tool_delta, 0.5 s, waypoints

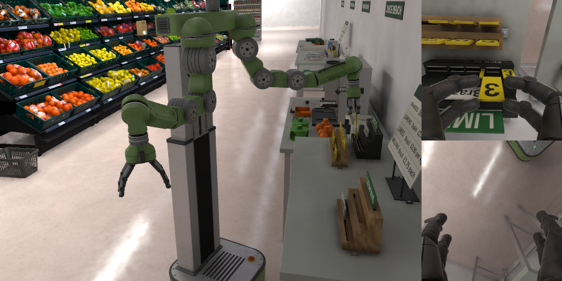R -236 535 1072, 0 100 0, 95 0 31, 126, tips 18 -74 147, 18 74 147, -18 74 147, -18 -74 147. L 723 568 1890, 7 100 -2, 24 1 97, 31, tips 18 23 131, 18 -24 130, -18 -24 131, -18 24 131. Base. Camera 1601, -2 34 94, 100 4 0

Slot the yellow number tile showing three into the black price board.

R500499500 L494502512499498500500t500500500i500500500m500505498r500495498 B500500500
